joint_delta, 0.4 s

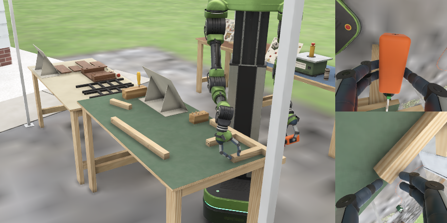R joints -14 26 63 -11 -77 -78, 655 -28 845, 17 54 -82, -19 84 51, 30, tips 0 -24 145, 12 23 146, -12 23 147. L joints 1 -37 118 -47 -42 -108, 333 287 822, 29 7 -95, 68 69 26, 35, tips 0 27 145, 12 -26 146, -12 -26 146. Torso joints 688. Base. Camera 2438 15 1815, -90 -21 -38, -22 97 0

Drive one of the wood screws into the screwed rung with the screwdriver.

R500500500500500500501t500500500i500500500m500501500 L491502500498493506485t500465483i500529490m500529488 B500500500
